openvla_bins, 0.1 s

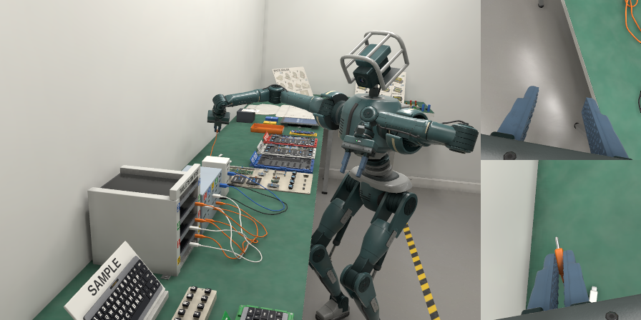R -121 -160 2361, -10 59 80, 99 9 6, 8. L 384 41 1566, -35 93 -10, -77 -22 60, 50. Base. Camera 1544, 4 -95 -31

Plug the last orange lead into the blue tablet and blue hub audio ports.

126 113 117 133 118 128 0 128 128 128 128 128 128 115 128 128 128
